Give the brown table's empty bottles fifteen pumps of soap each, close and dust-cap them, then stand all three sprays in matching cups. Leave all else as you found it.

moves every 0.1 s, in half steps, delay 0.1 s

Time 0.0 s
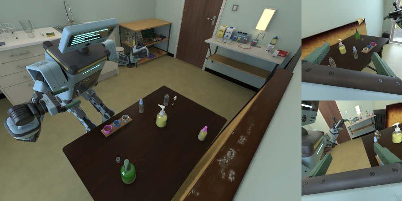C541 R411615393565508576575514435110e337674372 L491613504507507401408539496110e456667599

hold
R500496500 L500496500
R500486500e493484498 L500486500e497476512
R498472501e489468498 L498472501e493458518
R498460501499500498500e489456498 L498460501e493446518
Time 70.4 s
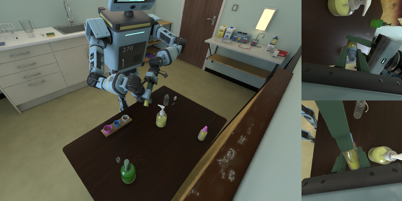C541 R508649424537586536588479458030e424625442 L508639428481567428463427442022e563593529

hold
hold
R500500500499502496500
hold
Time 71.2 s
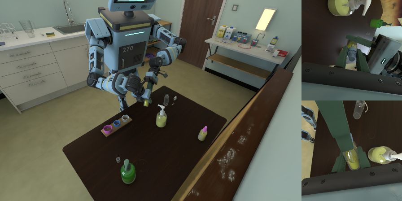C541 R508649424538585535588478458030e424626442 L508639428482567428463427442022e563593529

hold
hold
hold
L500500500497510490500
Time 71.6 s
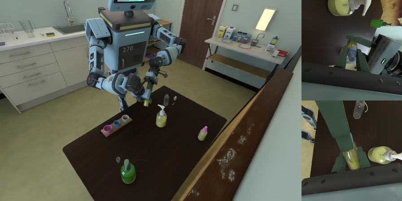C541 R508649424538585535588478458030e424626442 L508639428482567428463427442022e563593529

L500500500494518482518
L500500500495516484500
hold
R502498499500500503500
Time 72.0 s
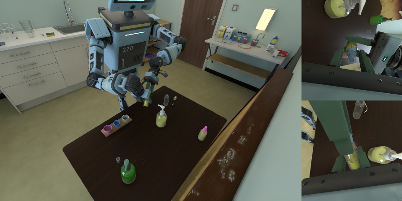C541 R508649424539585535588477458030e423626442 L508639428481567428451430448040e564591529

hold
L500494507
L503488515
L508476524
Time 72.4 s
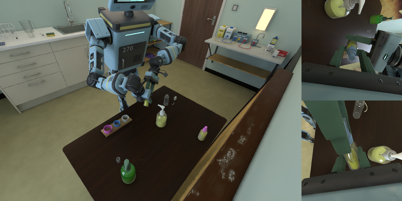C541 R508649424538586535588478458030e424626442 L508637430481567428451430448040e565590530

R500502503502502499500 L513468535499502498500
R498504504504512495500 L526462543497506492500
R496510505505526489500 L540462545494510482500
R495516506509544481500 L557466540490518470500
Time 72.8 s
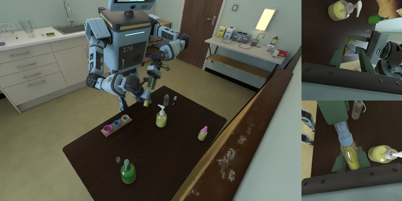C541 R507650425545583532582476449030e420629444 L514630438483566427444432452040e573585537

R491522509514560472500 L574472533488526459500
R488526511523570464500e414578580 L587478528484530450500
R486526515528574457500e419584603 L593480526484532445500
R486526515535572452500e432582621 L596482527485534442500
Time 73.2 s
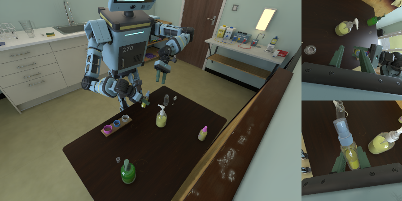C541 R505655427576564514540472413030e402644460 L532624445490563423415454473040e581575549

R484524512536566451500e453572633 L595482525486532443500e526450556
R484524512535556452500e473560633 L585484522490528448500
R485518511531544458500e490542616 L572484517491522454500
R489516505523530471500 L551492512494516468500
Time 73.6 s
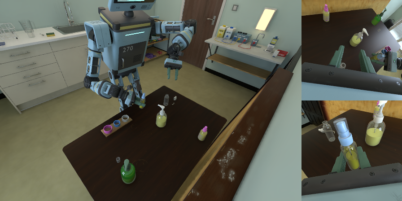C541 R501660430594533490492492401030e395657487 L550621450497559419401490496040e586566560

R494508502513518481500 L530494508496510481500
R498504501507508490500 L515498504
R498502501
L500500500500500500500
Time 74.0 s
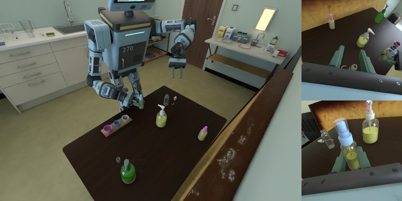C541 R500661430595525484483500401030e396659494 L554620451499557418400499501040e587564563

hold
hold
hold
hold
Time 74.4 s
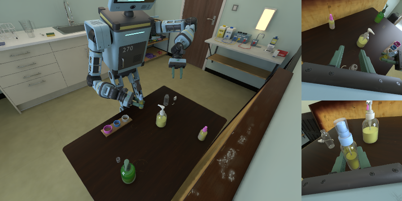C541 R500661430595525484484500401030e395659493 L554620451499557418400499501040e587564563

hold
hold
hold
hold
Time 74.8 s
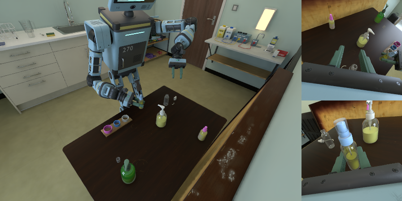C541 R500661430595525484484500401030e395659493 L554620451499557418400499501040e587564563

hold
hold
hold
R500508500
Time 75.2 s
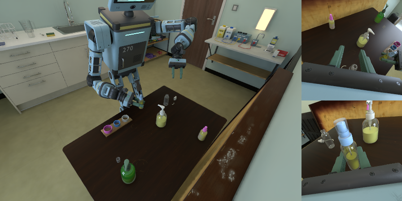C541 R500661430595525484484500401030e395659493 L554620451499557418400499501040e587564562

R501516502
R501528502
R501536502
R500536500
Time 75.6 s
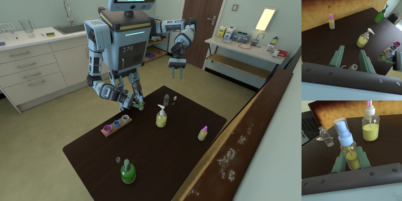C541 R501666430595525484484500401030e396659494 L554620451499557418400499501040e587564562

R500530500500498500500
R500520500
R500510500
hold
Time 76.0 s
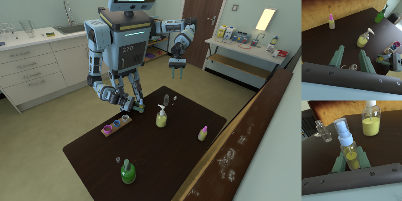C541 R501671430596525485484499401030e396659494 L554620451499557418400499501040e587564562

hold
hold
hold
hold
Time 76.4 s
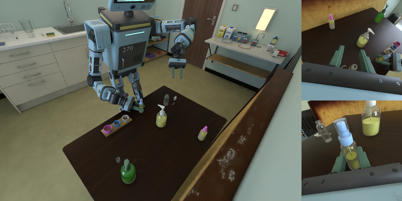C541 R501671430596525485484499401030e396659494 L554620451499557418400499501040e587564562

hold
hold
hold
R500500500
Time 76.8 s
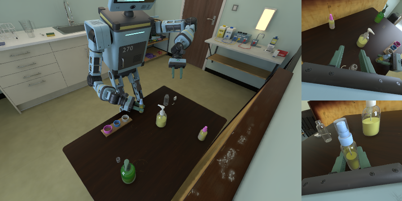C541 R501671430596525485484499401030e396659495 L554620451499557418400499501040e587564562

hold
hold
hold
R500500500500500500522
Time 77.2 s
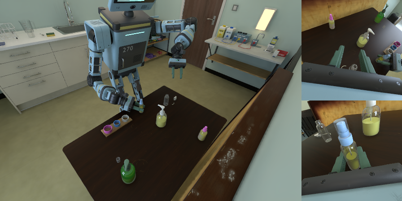C541 R501671430596525485484500401030e396659494 L554620451499557418400499501040e587564562

hold
hold
hold
hold
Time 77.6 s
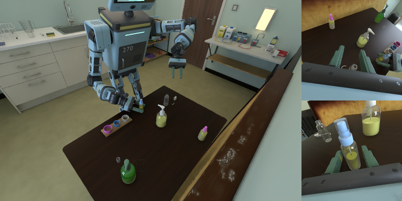C541 R501671430596525485484500401052e396659494 L554620451499557418400499501040e587564562

R494500502
R485498503
R472490506 L500496500
R459482512500500500507 L500492500500500500460
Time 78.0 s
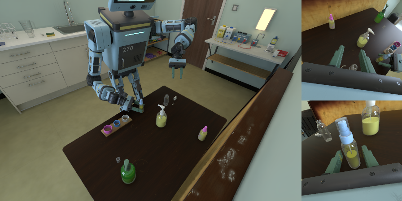C541 R497670431596525485484500401052e393659495 L554620451499557418400499501040e587564563

R452470525 L502476503
R448458540500498500500 L504458509
R457446556 L508434514
R468440568500496500500e457486543 L510420517502500499500
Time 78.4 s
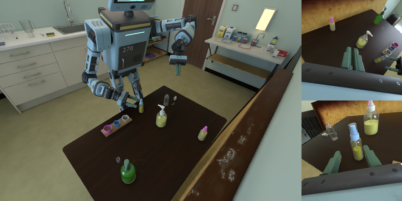C541 R487661439596526486485500401059e381656502 L555611453499557418400499501000e586557566

R495444568500496500500 L508426514
R528456562 L504446509
R564474547500498500500 L502480503
R592486535 L499502498
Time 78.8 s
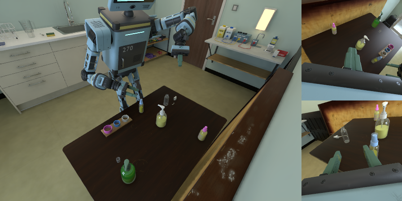C541 R492652452596526487487499401059e383657508 L556599455499558418400499501000e584547570

R606504524 L494524495
R608518516500498500500 L492536493499500498500
R605536508 L491548494
R599550500500498500500 L489556495
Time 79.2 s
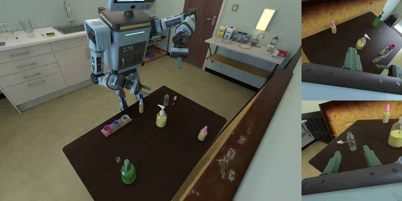C541 R515655456596526488488499401059e404662507 L555606454499558418400500501000e585553567

R587556494 L489556495
R573554491500498500500 L490550497
R551542492 L493536498
R531528495 L496524498
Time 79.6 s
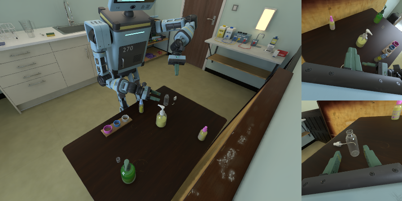C541 R531666454596526490489500401059e416662503 L553617453499557418400500501000e586561564

R516514498500498500500 L497512500
hold
hold
hold
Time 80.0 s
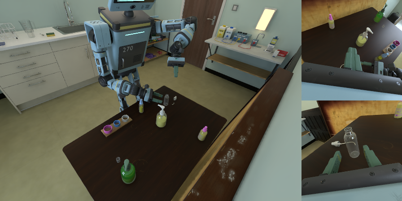C541 R533668454596526490490500400059e417662502 L552619453499557418400500501000e587563563

hold
hold
R499500498
hold
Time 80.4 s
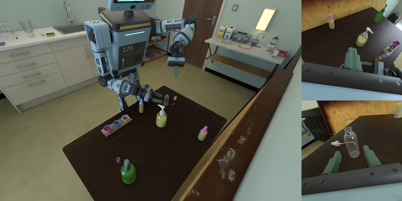C541 R533668454596526490490500400059e417662502 L553619453499557418400500501000e587563563

R499500498
hold
hold
hold
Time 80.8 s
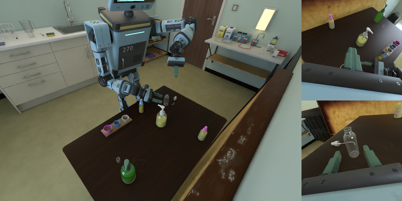C541 R533668454596526490490500400059e417662502 L553619453499557418400500501000e587563563

hold
hold
R509502499
R520504497
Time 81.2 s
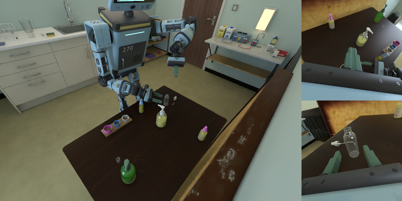C541 R534668454596526490490500400059e417662501 L553619453499557418400500501000e587563563

R535506497501502502500e537498503
R544510495e546496501
R544510495
R536510496
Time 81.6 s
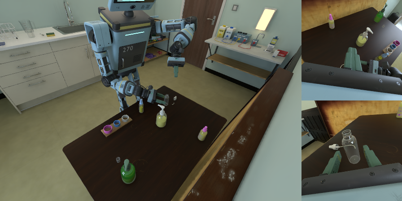C541 R542670453596526490489500401059e426661501 L553619453499557418400500501000e587563563

R526506498
R514504499
R506502501
hold
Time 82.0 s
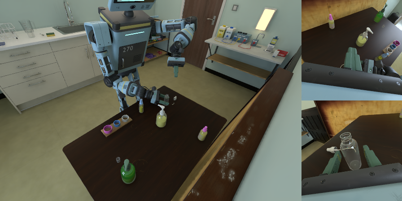C541 R546671452596526490489500401059e429661500 L553619453499557418400500501000e587563563

R500500500500500500468
hold
hold
hold
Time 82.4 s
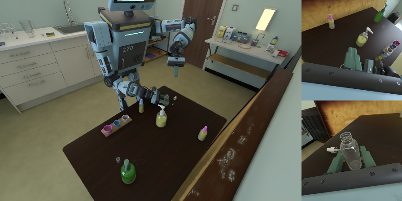C541 R546671452596526490489500401034e429661500 L553619453499557418400500501000e587563563

hold
hold
R500500500500500500492
hold
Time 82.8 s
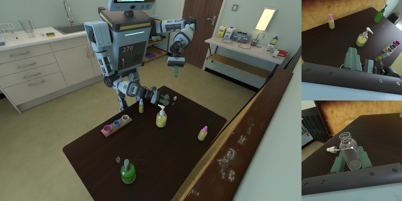C541 R546671452596526490489500401033e429661500 L553619453499557418400500501000e587563563

hold
R500490500
R500476500
R502454499 L501496502
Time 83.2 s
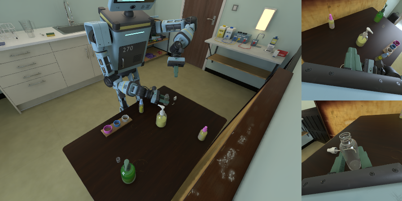C541 R546669452596526490489500401033e429661500 L553619453499557418400500501000e587563563

R502434499 L503492500
R503412498 L504488502
R503396498 L504484502
R503398498 L506480501
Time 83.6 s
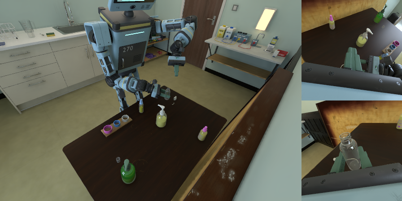C541 R546650452596526490489500401033e434659500 L553616454499557418400500501000e587561564

R503412498e536490491 L506482501
R502436499e528492494 L504486502
R502460499e518494494 L501492502
R502482499
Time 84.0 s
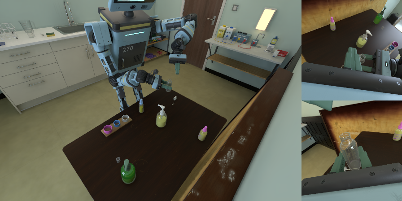C541 R547636452596527490489500401033e440658498 L554613454499557418400500501000e586558565

hold
hold
hold
L501500502
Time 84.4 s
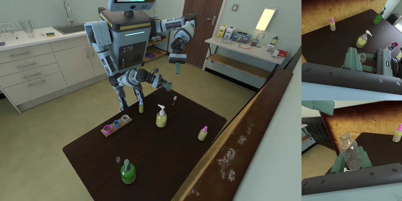C541 R547635452596526490489500401033e440657498 L554613454499557418400500501000e586558565

hold
B500499499
B502495495
L499500498 B505490490
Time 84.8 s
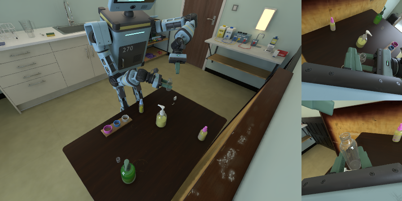C541 R546635451596526489489500401033e440657497 L554613453499557418400500501000e586558564

B507484484
B509479479
B512474474
B513470470
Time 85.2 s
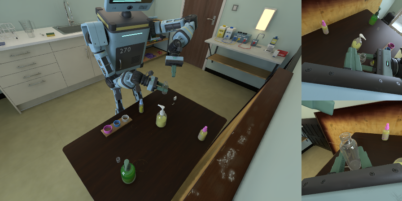C541 R535635437595526483483500402033e432657490 L543613439494557418400500507000e582558548

B514467467
B515466466
B515465464
B515464463
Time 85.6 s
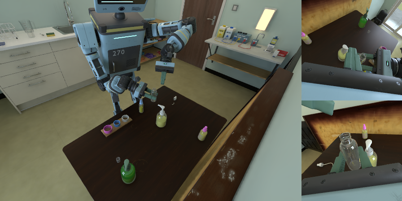C541 R514635415593526473472500404033e417657479 L522613416485557419402500518000e572558520

B515464464
B515466466
B514468468
B512471471
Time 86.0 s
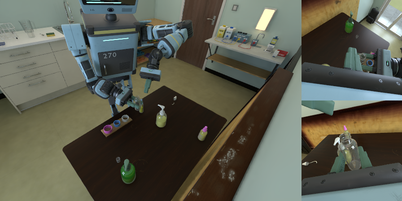C541 R491635395589526464463500407033e402657469 L499613395477557421404500528000e560558494

B511475476
B509481480
B506486485
B504491491
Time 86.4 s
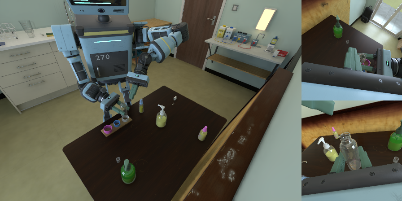C541 R476635384587526458457500410033e391657463 L484613383472558423406500534000e551558478

R502498503
hold
hold
R509504509505498504500 L512504506500502500500
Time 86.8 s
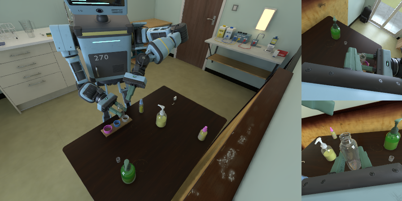C541 R476635383587526458456500410033e391657463 L483613383472557423406500534000e551558477

R517510517510494507500 L524510512500504500500
R535516531521486515500e518488477 L548518525498508501500
R552522544530482520500e514482455 L569526537497512502500
R564528557536478526500e517472438 L586534546497514502500
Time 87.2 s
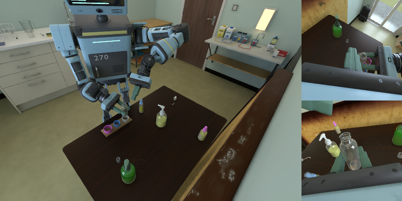C541 R483638390587540470464510407033e394655458 L492616388467556424408500540000e557560486

R567532565541476529500e517464425 L594538551497514502500
R558526556537480527500e521460433 L582532544497514502500
R546524546530484525500e528462450 L568530539498512501500
R541518542526486523500e528462457 L561522532497510502500
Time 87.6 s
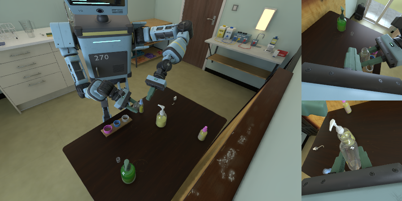C541 R496645402579562497474529408033e399647445 L510624398459554427413500549000e563556499

R533516535521490519500e523468464 L550520525498508501500e504486522
R524510522514494512500e516476474 L535512517498506501500e510506520
R517508517511494509500e513480481 L529512516500504500500e511516522
R516504515510494507500e513480483 L525512514500504500500e511516522
